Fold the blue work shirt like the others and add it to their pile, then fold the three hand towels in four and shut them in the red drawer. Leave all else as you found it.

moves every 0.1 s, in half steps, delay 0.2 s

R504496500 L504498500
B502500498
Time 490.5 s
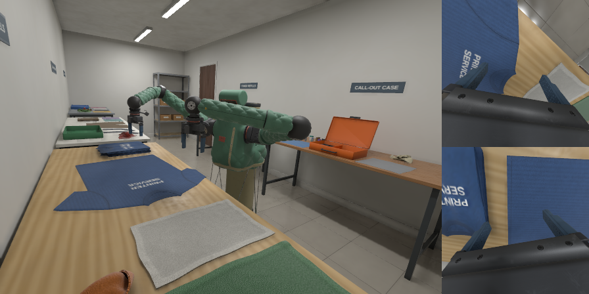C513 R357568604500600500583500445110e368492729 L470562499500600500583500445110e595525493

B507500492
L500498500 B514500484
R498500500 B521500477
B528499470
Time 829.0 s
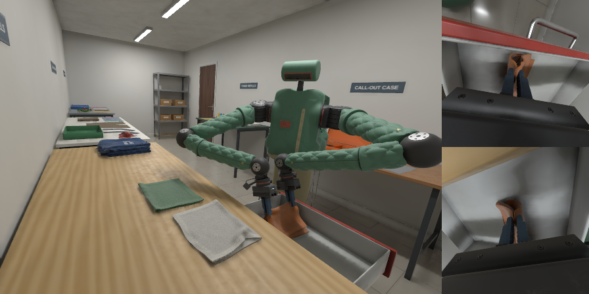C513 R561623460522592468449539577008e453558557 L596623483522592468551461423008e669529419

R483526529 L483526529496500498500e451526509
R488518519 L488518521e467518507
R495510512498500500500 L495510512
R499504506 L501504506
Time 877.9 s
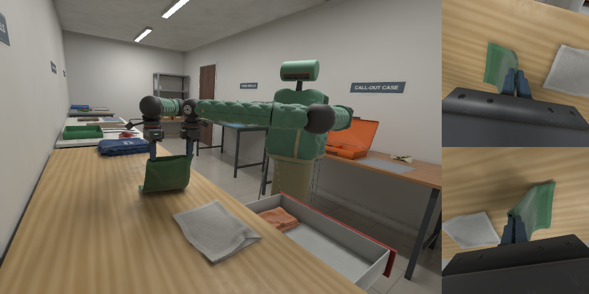C513 R434564458502600497445504583003e436514586 L469564480494600508555510417007e595509445

R501448506492500495500 L501448506504500502500
R501432508491500493500 L503432508
R508420505489500493500e500484500 L507422507504500502500
R518422500489500493500e501486494 L516422504504500502500
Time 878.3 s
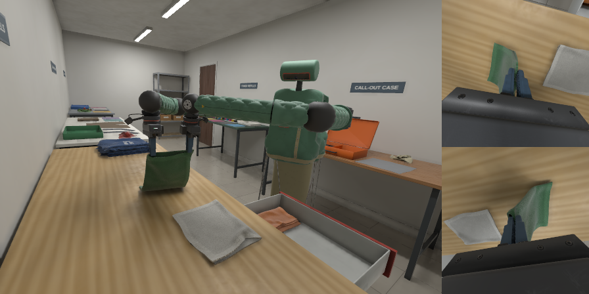C513 R434557458504600493445508583003e436513588 L468557481494599510555512417007e595507445

R533428493489500493500e503488490 L533430493504500502500
R545438488491500493500 L545436488504500504500e528486483
R558452485494500495500 L560456486506500503500e536500475
R566462482494500497500 L566460482e545492472
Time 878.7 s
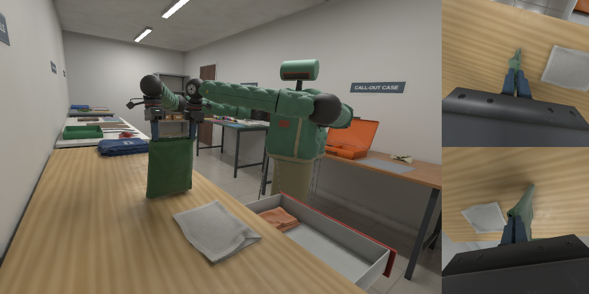C513 R438542458510598486446517582003e436509591 L472543481492599512555515417007e599500444

R576482483 L576482483
R580488483 L580488483
R584494482 L584496484
R584496482 L584496482
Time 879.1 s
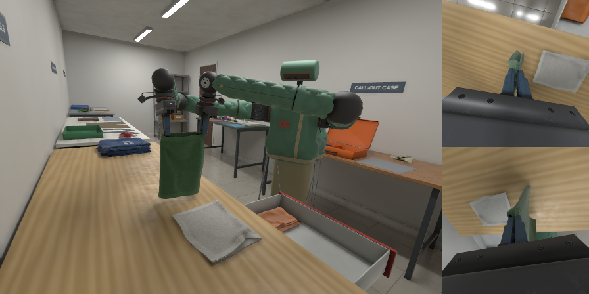C513 R452536454511598483446521582003e436506588 L487536477491599514554517418007e611498436

R584498482 L584498482e567508470
R584496482 L584496482
R584496484e510502457 L584496484
R586496482e513500453 L586498484
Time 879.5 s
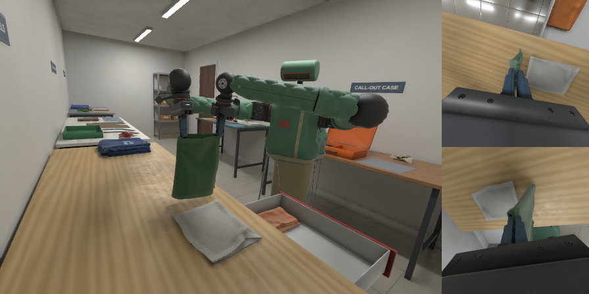C513 R469536450511598483446520582003e438507582 L504537473490599514554517418007e627499429

R582496482e515498451 L584498482
R584498482 L584498482
R582494482 L582494482
R584498484 L584496484
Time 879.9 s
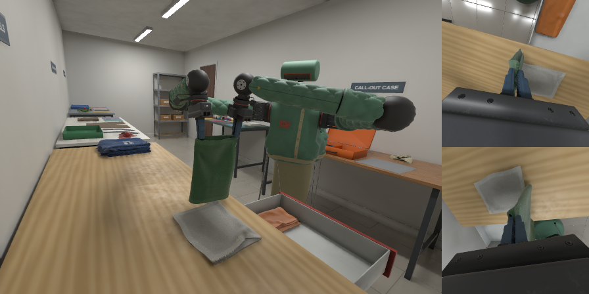C513 R487536446511598483446520582003e440505574 L521537469491599514554517418007e643500423

R582498484e519502446 L584498484e574512487
R584498484e521498444 L584498482e577510489
R584496482e524498442 L584498482e579512491
R582498482e526502442 L584500484e579516493
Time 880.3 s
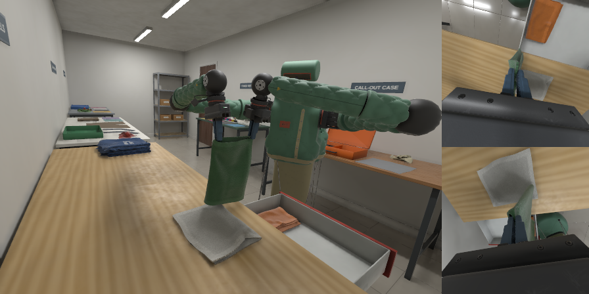C513 R504536442511598483446521582003e443505564 L538536465491599514554517418007e660501420

R582498482e528502440 L582498482e577512497
R582500482e530502439 L582498482
R582502482e532506437 L582502482
R582504482500500500500e534504437 L582506482
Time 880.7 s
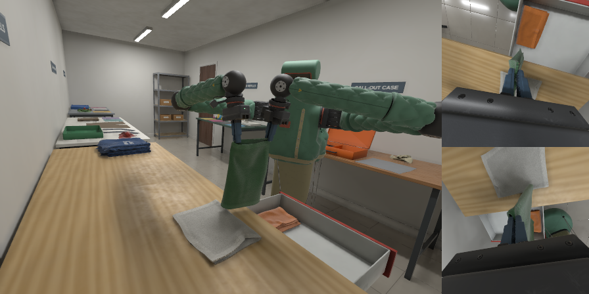C513 R519537438511598483446521582003e448503554 L554537461491599514554517418007e678502419

R580510480502500500500e538504433 L580510481498500498500
R580512480e540506434 L580512480
R578514479502500502500e542508434 L578512479498500498500
R578516481e542508438 L578514481496500498500
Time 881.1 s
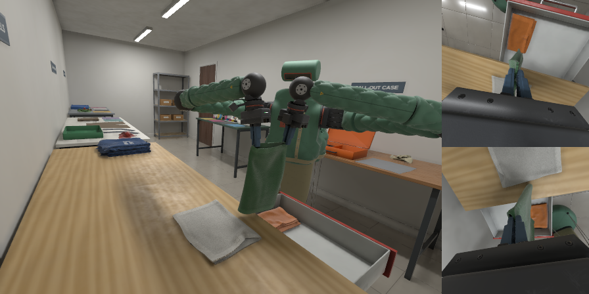C513 R538539433511598484446519582003e454502542 L573539456491599513555516418007e696504420

R580516480502500502500e546506436 L578516481
R578514481 L578516481498500498500
R578514479502500500500 L578514479498500498500
R576516481502500500500 L578514479496500498500
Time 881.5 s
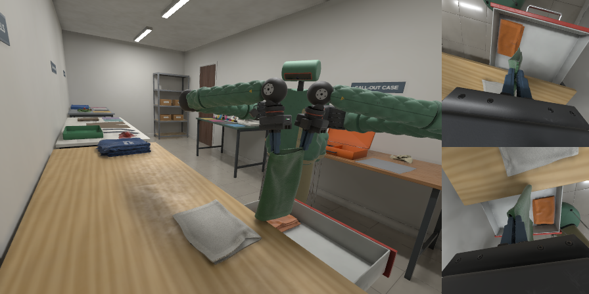C513 R555542428509599486446517582003e463502529 L589543451492599512555514418007e714507424

R574516481502500502500 L576516481
R572516481502500502500e556506443 L574516481498500496500
R570520481502500502500e557504445 L570520481496500496500
R566528478504500502500 L566528478496500496500
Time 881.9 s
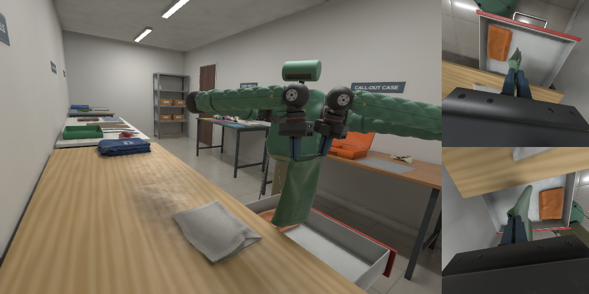C513 R570546424509599487446515582003e473503517 L604546447493599510555512417007e732510430

R557538475506500505500 L556538477494500495500e552518527
R549548472506500505500 L549546474494500495500e544516524
R541552474508500505500 L541554474494500495500e536518522
R535554475508500505500 L536554475494500495500
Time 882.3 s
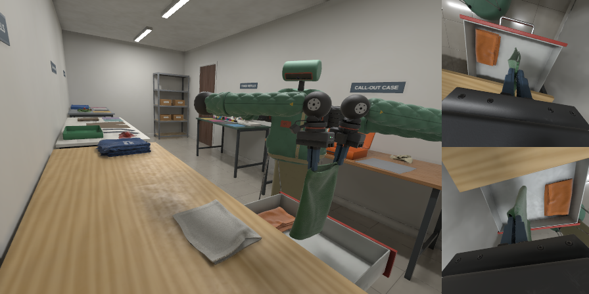C513 R584553419506599491445511583003e485504507 L618553442495600507555509417007e745513437

R524538482506500505500 L526538482494500497500
R515524491504500504500 L517524490496500498500
R506508499 L506508499
L500498502
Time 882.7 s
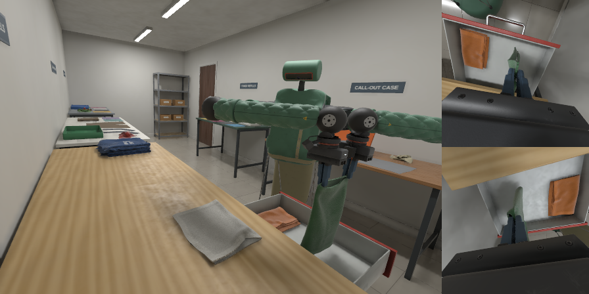C513 R592564413503600497445504583003e495508499 L627564436498600504555504417007e752516442

hold
hold
hold
hold
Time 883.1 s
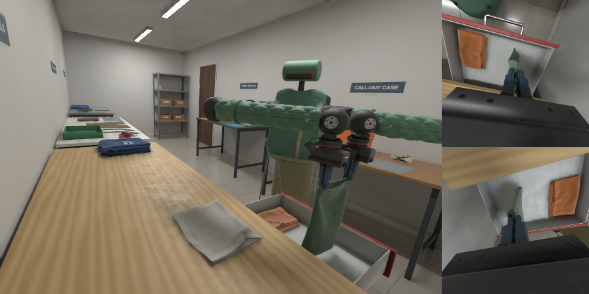C513 R592565413502600497445504583003e496509498 L627565435498600503555504417007e753517442

R498498504 L498498504
R495498506 L495498506
hold
L497496506
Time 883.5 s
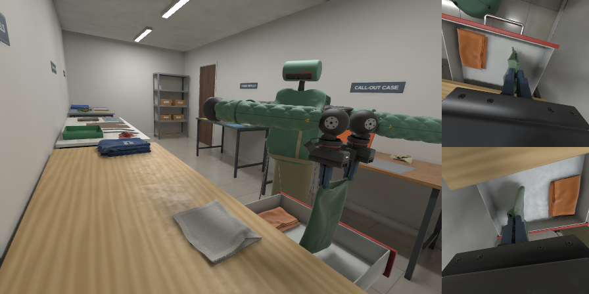C513 R592565413502600497445504583003e496509498 L627565435498600503555504417007e753517442

hold
hold
L500496502
hold
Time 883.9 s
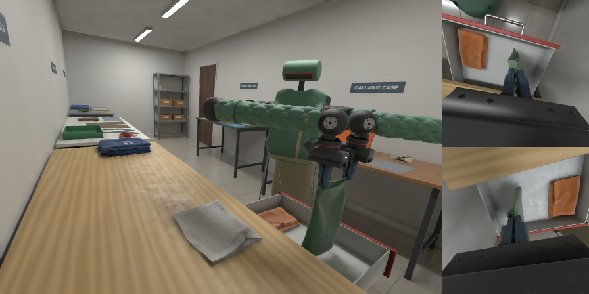C513 R592565413502600497445504583003e496509498 L626565436498600503555504417007e753517442

hold
hold
hold
hold
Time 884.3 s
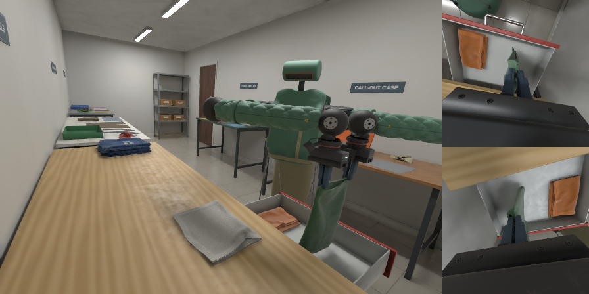C513 R592565413502600497445504583003e496509498 L626565436498600503555504417007e753517442

hold
hold
hold
hold
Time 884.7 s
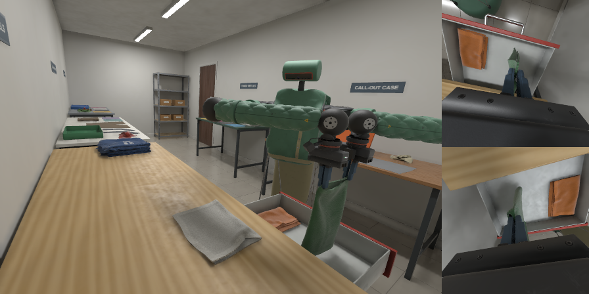C513 R592565413502600497445504583003e496509498 L626565436498600503555504417007e753517442

hold
hold
hold
R498504502 L500504504498500500500
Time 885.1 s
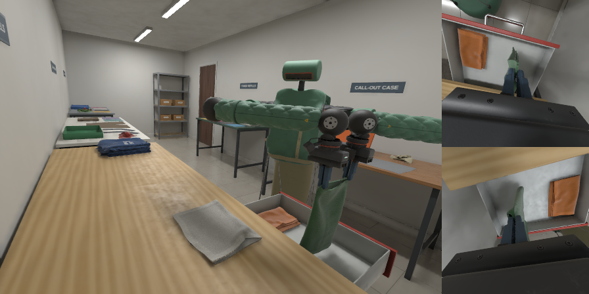C513 R592565413502600497445504583003e496509498 L626565436498600503555504417007e753517442

R498512502 L500512504496500498500
R498524504 L500526504492500495500
R497532508 L495534508491500493500
R490532517498500498500 L490534517491500493500
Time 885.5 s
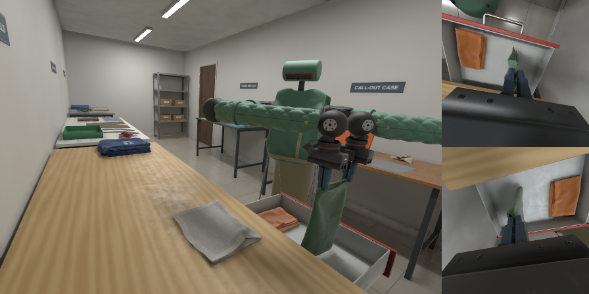C513 R592567413502600497445504583003e496510498 L627567436499600501555501417007e752517442

R483526527496500498500 L483528527492500495500
R476520536494500497500e468516521 L476522536492502495500
R474518542494500495500 L474518542492500495500e460510476
R474518544494500495500 L474518544494500495500e458508476
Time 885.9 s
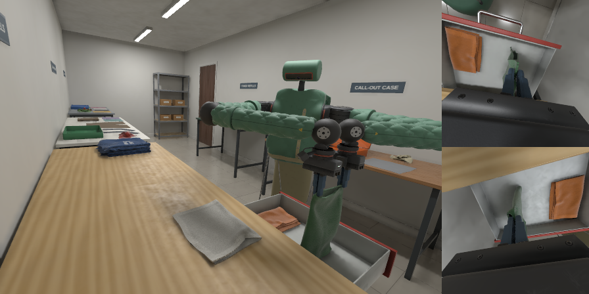C513 R590574416503600495445506583003e492514500 L624575439503600495555494417007e748520439

R474520542494500497500 L474520542494500497500e460508478
R474524538496500498500 L476524538496500498500e460516480
R476528536498500498500 L478528536
R479532532 L479532534
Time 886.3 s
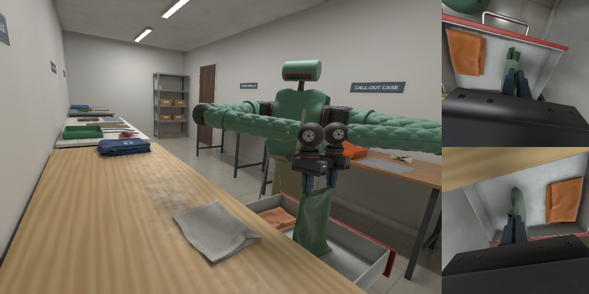C513 R584579425506599491445511583003e483517507 L619580448506599490555489417007e740521434

R481536532 L481536532
R481538530 L481538532
R479538530502500502500 L481538532502500500500
R479538530 L481538530
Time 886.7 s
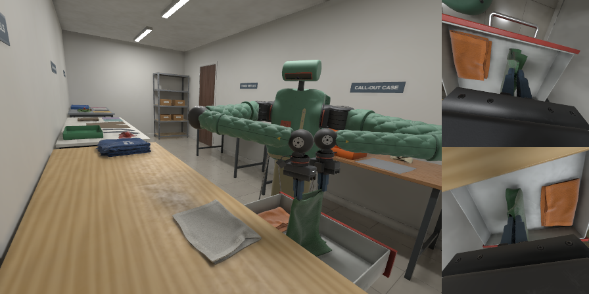C513 R580587431507599490445512583003e477521513 L614587454506599490555488417007e733525431

R481540532502500502500 L481540530502500502500
R481540530502500502500 L481540530502500502500
R481540528504500502500e491520511 L483540531504500502500e476522494
R483542529e493520511 L483542529e474526494
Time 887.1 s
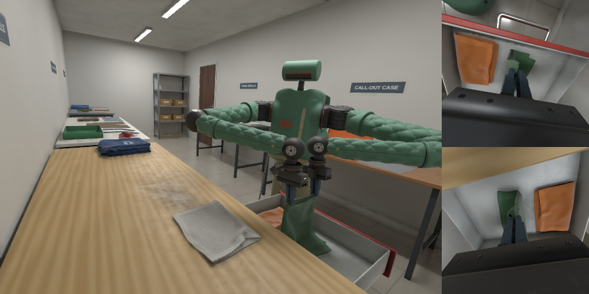C513 R576596437505600492445510583003e473526517 L610596460506599492555490417007e727531429

R483540527502500502500 L483542527502500502500e478530496
R481540526504500502500 L483542529504500502500
R483538527504500502500 L483536527504500502500
R488528519 L488528519
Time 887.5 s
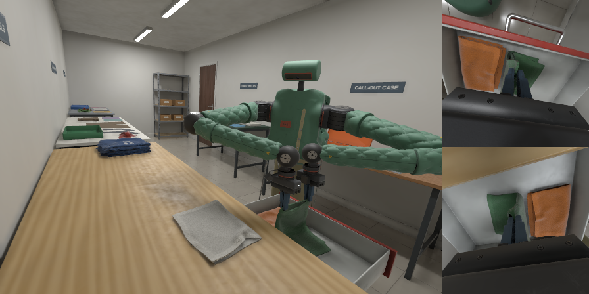C513 R573604442504600493445508583003e471529520 L607605465504600493555492417007e723537428

R493516513 L493516513
R495506508 L497506508
hold
hold
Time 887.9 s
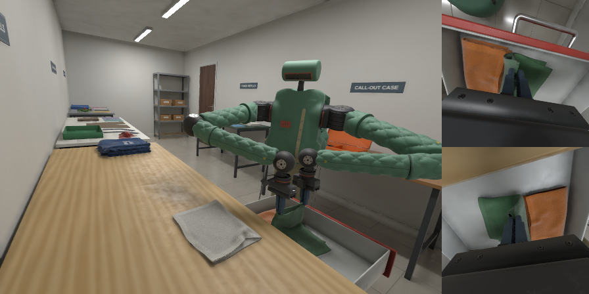C513 R570611446503600495445506583003e469532523 L605611469503600495555494417007e719541428

L500498504
hold
hold
hold
hold
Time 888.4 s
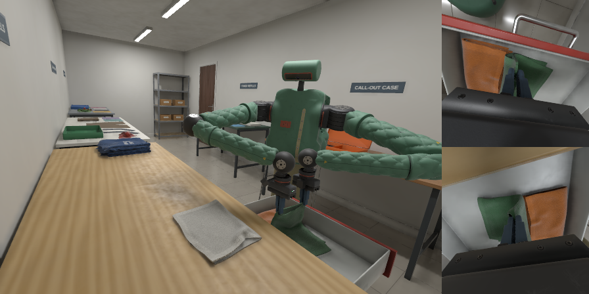C513 R570611446503600495445506583003e469533523 L605612469503600495555494417007e719542428

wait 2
R502490498 L502490498
R507482493 L507480493
R511470485 L511466485
R516460479 L516452479
R521452474 L519444474
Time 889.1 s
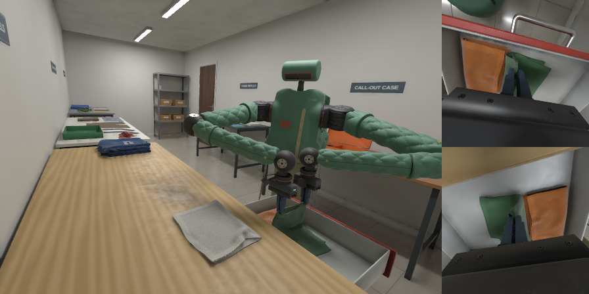C513 R571609445503600495445506583003e469532522 L606609468503600495555494417007e720541428

R521450474 L521442474
R521450474 L521444474e533466507
R519452472502500502500 L521444472502500500500e533464509
R521450470 L523446470
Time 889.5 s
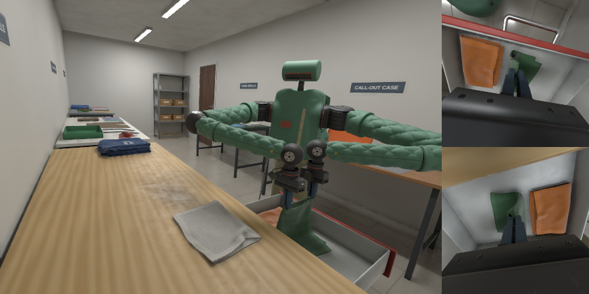C513 R575600439503600495445506583003e473528517 L610598462503600495555494417007e727535430

R523450468502500502500e538476463 L523446468502500500500
R523448466502500502500e540472464 L523446468502500502500
R523448466504500502500 L523448468504500502500
R523450466504500502500 L523452466504500502500
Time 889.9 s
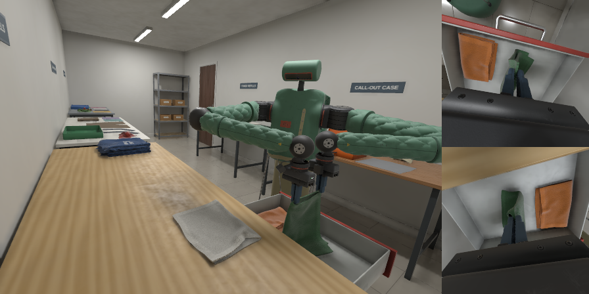C513 R579591433502600497445504583003e479523512 L614589456503600496555496417007e735527432

R523454466 L523454466
R524456464502500502500 L525454464502500500500
R526458462 L526458462502500500500
R530462459 L528464456
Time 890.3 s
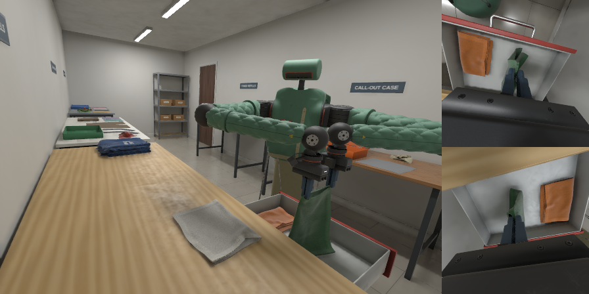C513 R585580424501600499445501583003e486517505 L620578447501600499555499417007e743521436

R530468455 L532468455500500500500
R533474453 L533474453
R533480453e560492465 L532480455
R531486453 L533486453e527502517
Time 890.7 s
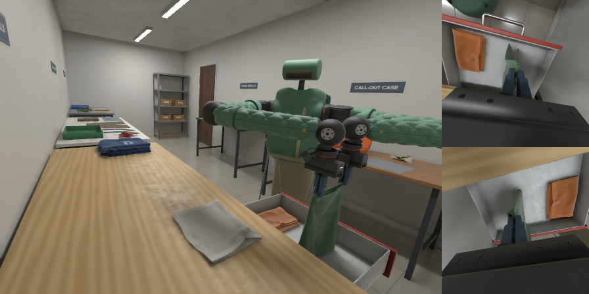C513 R592573414500600500445500583003e495514498 L626571437500600500555500417007e751518441

R530494455 L530494455e521496514
R523502468498500500500 L521502468496500498500
R511518487494500497500 L511518487494500495500
R493524509492500495500 L495522508492500495500
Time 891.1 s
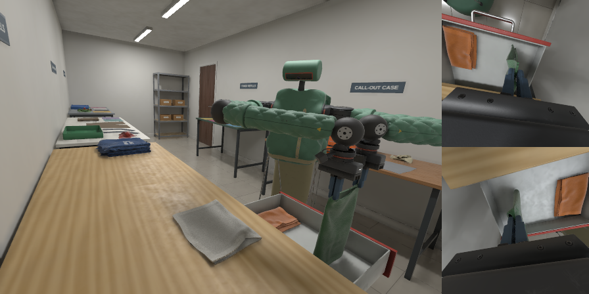C513 R598571405500600500445500583003e506511492 L632569428500600500555500417007e757517445

R479528528491500493500 L481526528492500495500
R470526543491500493500 L470524543490500495500
R467520549492500495500 L467520549491500493500
R467518551492500495500 L469518553491500493500
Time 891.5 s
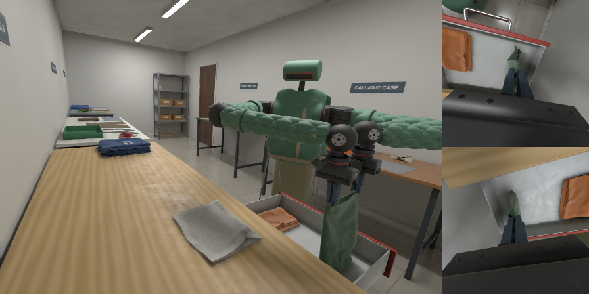C513 R597577406504600494445507583003e502515494 L631575429503600495555494417007e755519444

R469516551492500495500 L469518553492500495500
R467512551494500495500 L467512553494500497500e452510473
R465510555496500498500 L465510555496500498500e449508471
R465506555496500498500 L465506555496500498500e449506471
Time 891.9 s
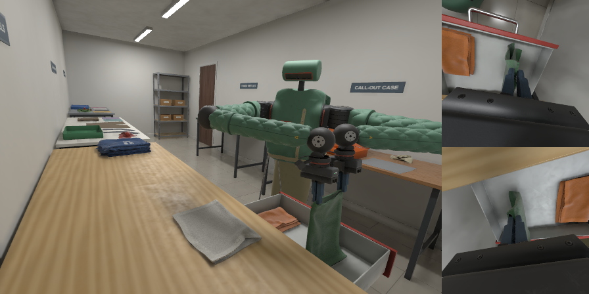C513 R590582417507599489445513582003e490519502 L625580440507599489555486417007e747522438

R465510555 L465510555
R465508551e463510535 L467508553498500498500
R469518549e467508531 L471520549500500498500
R474532542502500502500 L474532542504500502500
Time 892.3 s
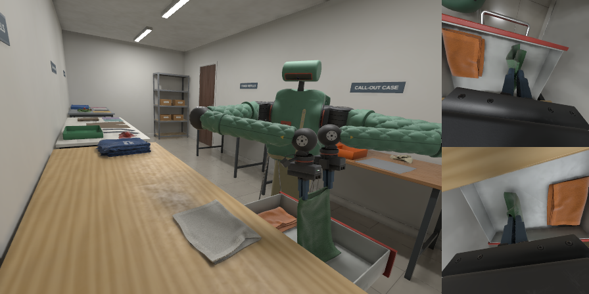C513 R584584426509599487445516582003e479521511 L618581449509599486555484418007e736523432

R479546534506500505500 L479546534508500505500
R481550530508500505500 L481550530508500505500
R481552528506500505500 L481552530506500505500
R479554530506500503500 L481554532506500505500
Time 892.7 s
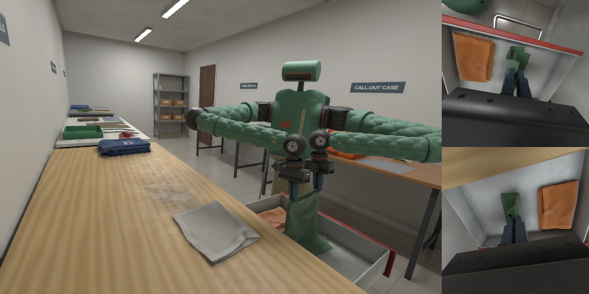C513 R578592436507599489445513583003e474523516 L612590459507599489555487417007e728528429

R479552532506500503500 L481554532506500503500
R481550530504500504500 L481550530504500502500e480530496
R483548527504500504500 L483546527504500502500
R488536519 L488536521504500502500
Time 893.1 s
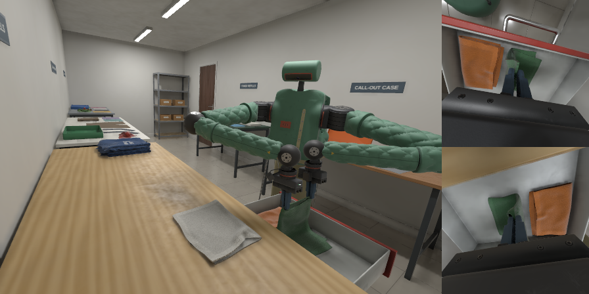C513 R573604442505600494445508583003e471529520 L608602465505600493555492417007e724536429

R493522513 L495524516
R495508508 L497508508
hold
hold
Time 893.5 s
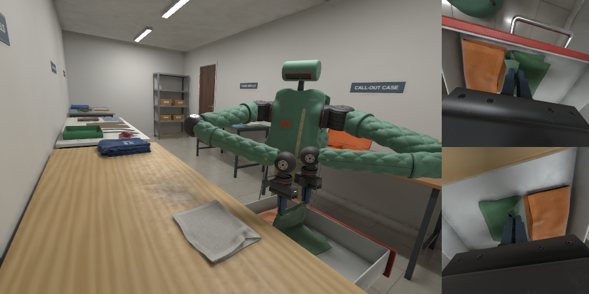C513 R571611445503600495445506583003e470533521 L606609468504600496555494417007e721541429

hold
hold
R500498502
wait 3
R502486496 L502488496
R507474489 L507474489
R516454479e521476474 L516454479
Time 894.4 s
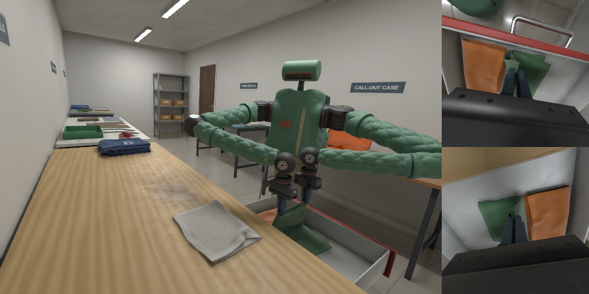C513 R571612445503600495445506583003e470533522 L606609468503600495555494417007e721541429

R521438470502500502500 L523438470
R525426464 L525428464
R528424462 L526424462502500502500e547452513
R526426462502500502500 L526426462
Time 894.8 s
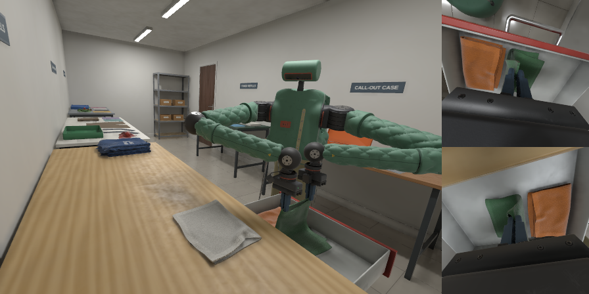C513 R574605442503600495445506583003e473528517 L608603465503600495555494417007e726536430

R526424460 L526424460502500502500
R526426462504500502500 L526426462504500502500
R522426464e542466464 L524426464506500503500
R517422469 L517422469506500503500
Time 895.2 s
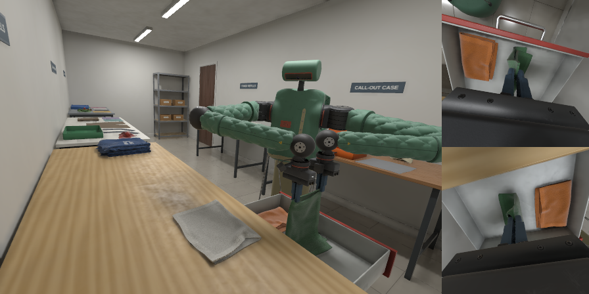C513 R580588432502600497445503583003e480520510 L614586455502600497555496417007e737526433

R506418478496500500500 L508420479506500503500
R495420489492500495500 L495418489508500505500
R486414495491500493500e489468511 L486414497508500505500
R478418502491500493500e495480506 L478416504508500505500e485474491
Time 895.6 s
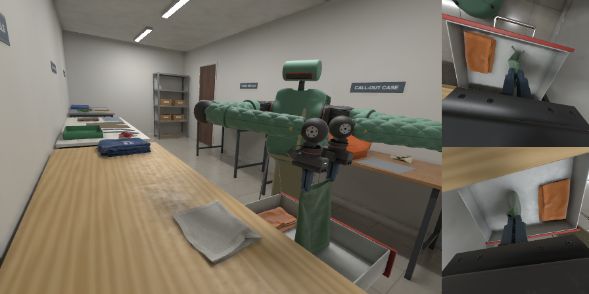C513 R584573425501600498445503583003e485512506 L618570448499600501555501417007e743520436

R471422505491500493500e476476524 L471422505508500505500e475470484
R459436512491500493500 L459434510506500503500e458482476
R444446517492500495500 L444450519506500503500
R432460522 L431462524504500502500
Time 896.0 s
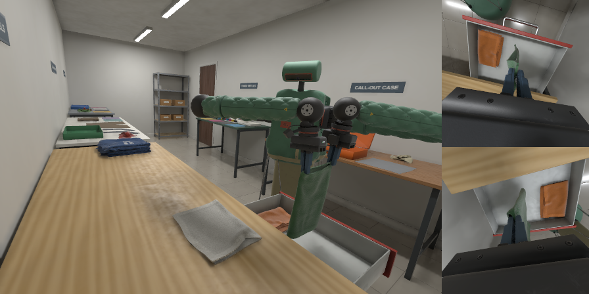C513 R580556424506599491445511583003e480505511 L614553447495600507555508417007e741513435

R423470525498500498500 L423468525502500502500e421490466
R421472525496500498500 L421470525502500502500e417488468
R417470526 L421470529e410488469
R419466528 L419468528502500502500e412488472
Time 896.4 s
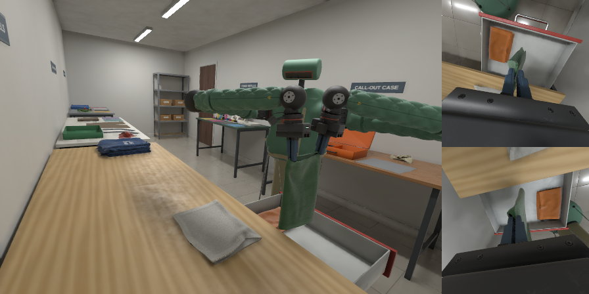C513 R567547428509599487445515582003e470502521 L601545451494599510555512417007e727510428

R423474529498500500500 L423472529504500502500e416494476
R423472527496502500500 L423474527e412492480
R419472524496500498500 L419472526502500502500
R419474526 L419474526502500502500
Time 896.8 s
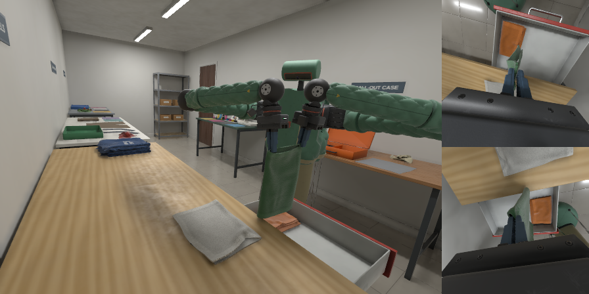C513 R549541433510598486445517582003e460501534 L584539456492599512555514418007e709507422

R419472528498500498500e469502553 L419472528
R423478531498502500500e471500553 L423478531502502500500
R424480535500504502500e473504552 L427482533500504500500
R422486539502506502500e473506556 L426488535498504500500
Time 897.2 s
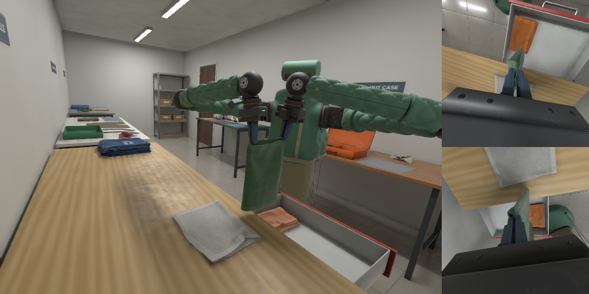C513 R532536439511598484446520582003e451501547 L567534461492599513555516418007e689503419

R424490541504506502500 L428492535496504500500
R426494543504506502500 L430494536496506500500
R428496543506506503500 L430496536496508500500
R425496545506508503500e481506552 L428496535496508500500e411490512
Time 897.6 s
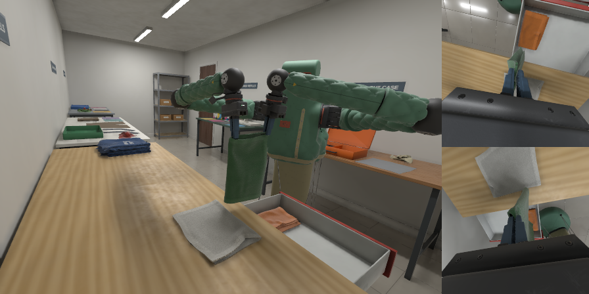C513 R515534446510598484448518584003e445501561 L550532468493599513552515416007e670500419

R426496543506506503500e483504551 L430496536496506500500
R428496543506506505500e486506547 L434496536494506499500
R428496543506508505500e485508549 L432496536494506497500
R428496543506508503500e487508547 L432496536496506498500
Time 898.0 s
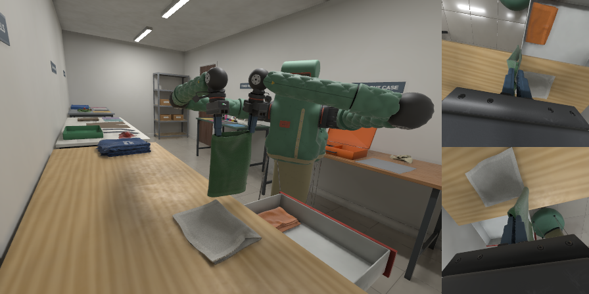C513 R499534456508599488452515587003e440501574 L535531476495599510548512413007e652496422

R426496543506508503500e490506545 L430496536496508500500
R425496545506506505500e492506541 L432496536496508500500
R432492542504506504500 L436494534496506500500
R457494526 L462496522
